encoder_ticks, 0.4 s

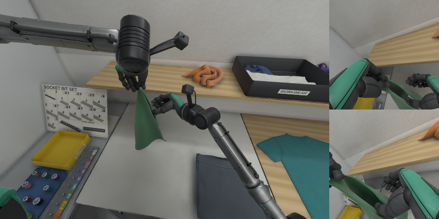R joints 21 13 -35 108 36 -47 65, 473 111 1147, -1 91 -42, 100 0 -1, 41, tips 15 19 124, 21 75 126, 4 75 125, -13 75 122, -27 77 109. L joints 121 45 -107 127 65 -95 114, 444 139 1255, 20 0 -98, -82 -54 -17, 0, tips 13 -57 117, 21 -45 122, 2 -56 126, -12 -48 122, -28 -51 109. Torso joints 428. Base. Head 8 42. Camera 85 12 1494, 73 10 -67, 14 -99 0
2286,2193,1650,3281,2452,1513,2783,41,15,19,124,21,75,126,4,75,125,-13,75,122,-27,77,109,3423,2555,834,3488,2787,971,3343,0,13,-57,117,21,-45,122,2,-56,126,-12,-48,122,-28,-51,109,428,0,0,2048,2140,2526

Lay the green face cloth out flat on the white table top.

2314,2194,1597,3251,2419,1548,2834,41,15,19,124,21,74,126,4,74,125,-13,75,122,-27,77,109,3423,2555,834,3488,2787,971,3343,0,19,-74,106,19,-35,116,5,-44,120,-12,-48,122,-28,-51,109,428,0,0,2048,2138,2526
